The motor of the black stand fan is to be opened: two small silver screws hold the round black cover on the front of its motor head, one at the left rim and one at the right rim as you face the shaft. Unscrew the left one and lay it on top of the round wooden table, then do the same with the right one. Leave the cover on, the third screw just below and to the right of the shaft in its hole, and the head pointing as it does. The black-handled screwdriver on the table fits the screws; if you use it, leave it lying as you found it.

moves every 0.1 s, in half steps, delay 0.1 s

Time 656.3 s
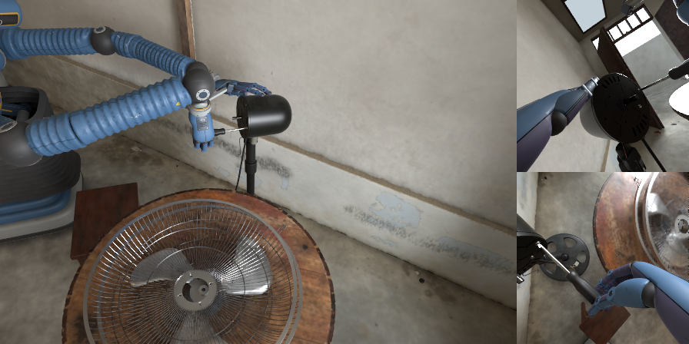C546 R467694471475574563523568430020t512527644i524563643m506563644r490547635e357665423 L499704513553567448430569518022t559379583i525343616m482340622r475351621e351690609

R514500507 L473548461
hold
Rr500499501
hold
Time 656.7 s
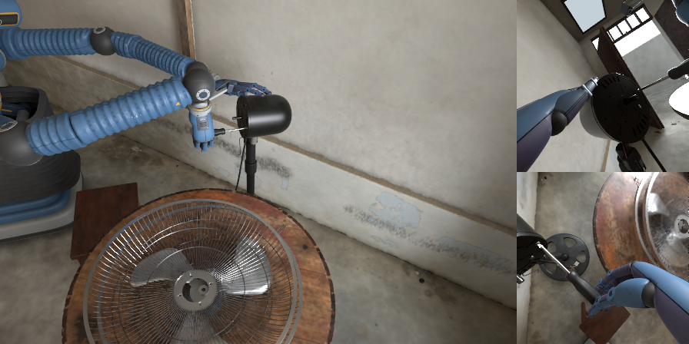C546 R467694471475574563523568430020t512527644i524563643m506563644r490547635e358665423 L499704513553567448430569518022t559379583i524343616m482340622r474351621e351690609

Rr500499502
hold
hold
Rr501501500
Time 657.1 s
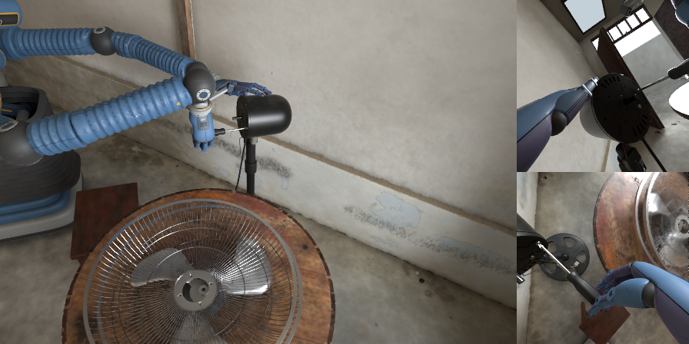C546 R467694471475574563523568430020t512527644i524563643m506563644r489546636e358665423 L499704513553567448430569518022t559379583i524343616m482340622r474351621e351690609

hold
hold
hold
L471550462
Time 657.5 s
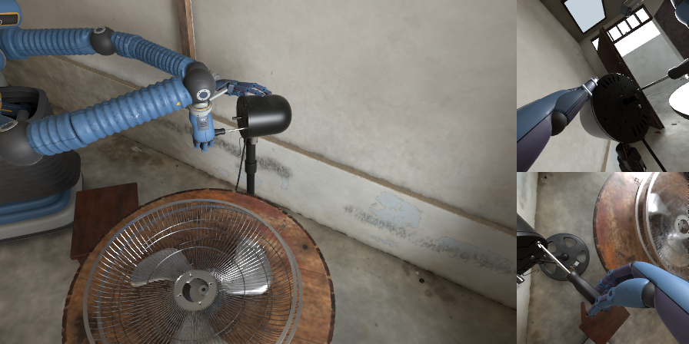C546 R467694471475574563523568430020t512527644i524563643m506563644r490547636e358665423 L499704513553567448430569518022t559379583i524343616m482340622r474351621e351690609

Le500524470
L471552460
L471552460
hold
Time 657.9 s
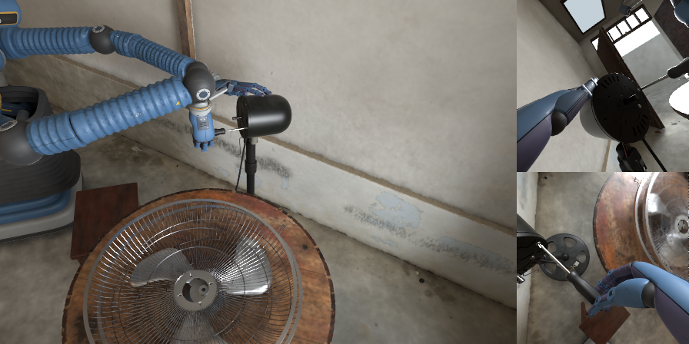C546 R467693471475574563523568430020t512527644i524563643m506563644r490547636e358664423 L499704513553567449430569519022t559379583i524343616m481340622r474351621e351688608

hold
hold
hold
R512500508493498494500
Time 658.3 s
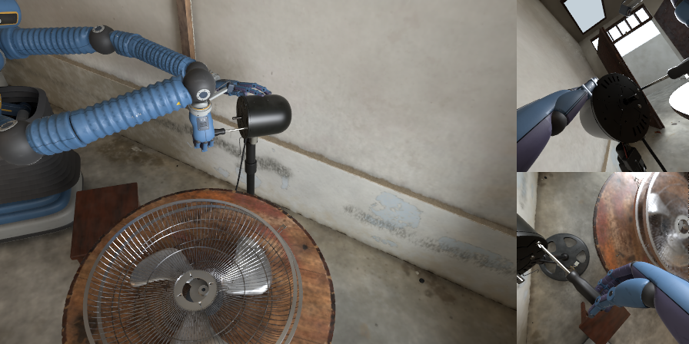C546 R467694471475574563523568430020t512527644i524563643m506563644r490547636e358665423 L499704513553567449430569518022t559379583i524343616m481340622r474351621e351688608

R513496510486498493500
R512494513484498492500
R512496513484498492500r500500499
R511498511484498492500
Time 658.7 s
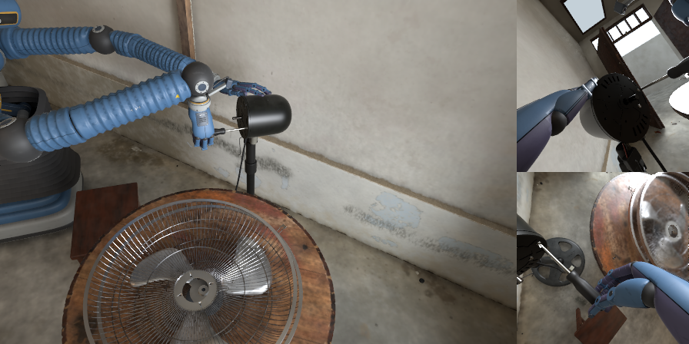C546 R467693471477580555525560424020t512527644i524563643m506563644r490546636e358663424 L499704513553568449430569519022t559379583i524343616m481340622r474351621e351688608

R512498508484496492500r500501499
R512498508484496492500r501501499
R511498511484498492500
R510498513484498492500r502500500
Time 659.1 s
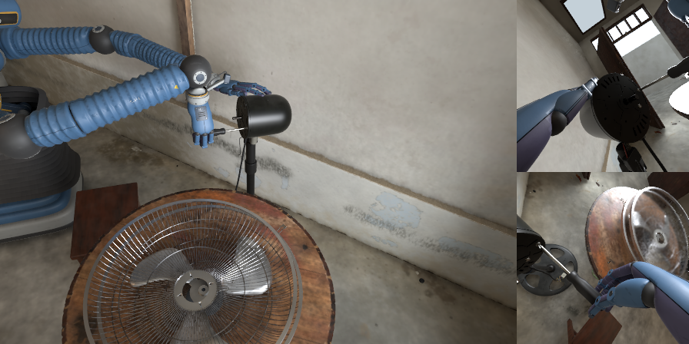C546 R467693471480587545528549417020t512527644i524563643m506563644r489547635e357661425 L499704513553568449430569519022t559379583i524343616m481340622r474351621e351688608

R512500513484496492500
R511498511484496493500e506484519
R513498510484496493500r499500501
Rr499499502
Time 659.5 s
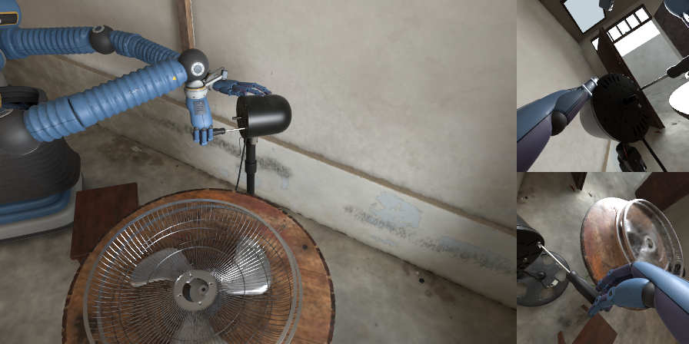C546 R467693472483592534530538412020t513527644i524563643m506563644r490547635e357658426 L499704513553568449430569519022t559379583i524343616m481340622r474351621e351688608

Rr498500502
R511502506r499500502
Rr500501501
Rr502502500
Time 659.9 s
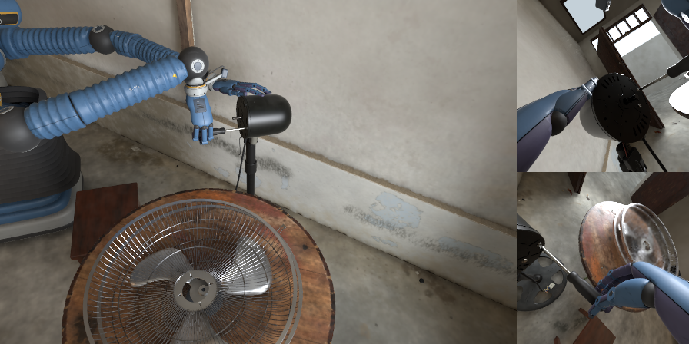C546 R467693472483593531531535412020t512527644i523563643m506562644r488546636e357657427 L499704513553568449430569519022t559379583i524343616m481340622r474351621e351688608

hold
R511502506r501501499
Rr501500499
Rr501500498
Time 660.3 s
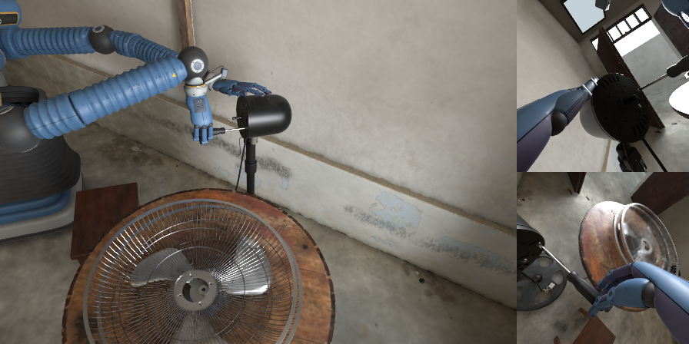C546 R467693472483593531531535412020t512527644i524563643m506563644r489547636e357657427 L499704513553568449430569519022t559379583i524343616m481340622r474351621e351688608

hold
hold
R513504505493496494500r501500500
R512502508486496493500
